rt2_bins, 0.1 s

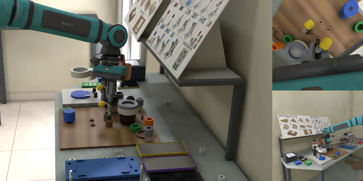R 645 5 94, -16 -16 -97, -61 79 -2, 16. Camera 51 -1216 637, 47 81 -35, 87 -49 4

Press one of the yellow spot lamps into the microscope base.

0 131 139 142 133 127 132 235
